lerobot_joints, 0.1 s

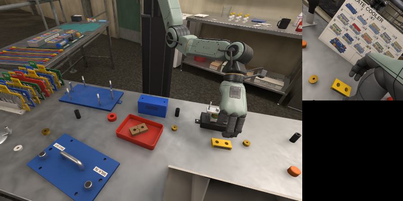R joints -41 29 72 -25 -75 45, 632 394 94, -1 0 -100, 100 -4 -1, 54, tips 19 19 148, 31 93 150, 8 93 150, -13 49 80. Torso joints 715. Camera 1079 192 518, -77 -16 -62, -21 98 2
{"j1.pos": -41.4, "j2.pos": 29.3, "j3.pos": 72.3, "j4.pos": -25.2, "j5.pos": -74.9, "j6.pos": 44.6, "grip.pos": 47, "thumb_x.pos": 19.3, "thumb_y.pos": 19.2, "thumb_z.pos": 148.3, "index_x.pos": 31.1, "index_y.pos": 92.7, "index_z.pos": 149.6, "middle_x.pos": 8.3, "middle_y.pos": 92.5, "middle_z.pos": 149.7, "ring_x.pos": -13.3, "ring_y.pos": 48.6, "ring_z.pos": 79.9, "t1.pos": 714.7}

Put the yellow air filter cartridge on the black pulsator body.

{"j1.pos": -40.3, "j2.pos": 31.6, "j3.pos": 62.8, "j4.pos": -26.1, "j5.pos": -67.6, "j6.pos": 46.7, "grip.pos": 47, "thumb_x.pos": 19.2, "thumb_y.pos": 19.2, "thumb_z.pos": 148.3, "index_x.pos": 31.0, "index_y.pos": 92.7, "index_z.pos": 149.6, "middle_x.pos": 8.3, "middle_y.pos": 92.6, "middle_z.pos": 149.6, "ring_x.pos": -13.2, "ring_y.pos": 48.0, "ring_z.pos": 79.3, "t1.pos": 714.8}
